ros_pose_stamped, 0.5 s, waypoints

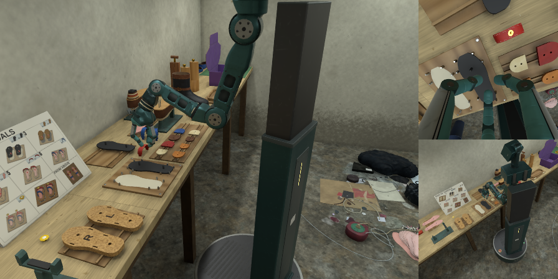R 436 187 905, 0 -1 -100, -53 -85 1, 26, tips 0 -21 152, 18 11 153, -19 11 152. Base. Camera -455 921 1465, 54 -72 -44, -80 -60 0
pose: {position: {x: 0.4357, y: 0.1869, z: 0.9053}, orientation: {x: 0.962, y: -0.274, z: -0.001, w: 0.004}}
gripper: {position: 0.0258}
thumb: {thumb_x: 0.0000, thumb_y: -0.0210, thumb_z: 0.1524}
index: {index_x: 0.0183, index_y: 0.0106, index_z: 0.1525}
middle: {middle_x: -0.0186, middle_y: 0.0107, middle_z: 0.1523}
base: {forward: 0.0000, left: 0.0000, turn_left: 0.000}

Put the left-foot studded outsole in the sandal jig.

pose: {position: {x: 0.6074, y: 0.1710, z: 0.8942}, orientation: {x: 0.980, y: -0.199, z: 0.000, w: 0.002}}
gripper: {position: 0.0263}
thumb: {thumb_x: 0.0000, thumb_y: -0.0211, thumb_z: 0.1524}
index: {index_x: 0.0188, index_y: 0.0111, index_z: 0.1524}
middle: {middle_x: -0.0186, middle_y: 0.0110, middle_z: 0.1522}
